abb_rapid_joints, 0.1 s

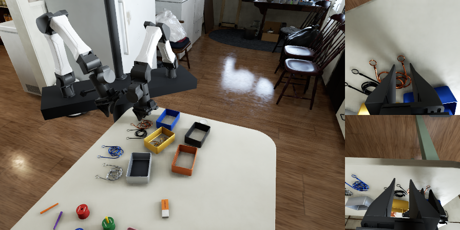R joints 32 1 132 22 87 -8, 321 -134 61, 33 27 -91, -64 77 -1, 28. L joints 42 38 91 49 98 74, 349 12 14, 12 8 -99, -53 85 0, 28. Camera 1220 -210 679, -74 33 -59, 40 92 2
T_ROB_R: MoveAbsJ [31.9,1.4,131.6,22.3,86.9,-7.6], vmax, fine, tool0;
T_ROB_R: g_MoveTo 28.4;
T_ROB_L: MoveAbsJ [42.4,37.6,91.1,49.0,98.0,74.3], vmax, fine, tool0;
T_ROB_L: g_MoveTo 28.4;

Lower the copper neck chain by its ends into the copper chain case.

T_ROB_L: MoveAbsJ [42.3,37.7,91.3,48.7,98.0,74.2], vmax, fine, tool0;
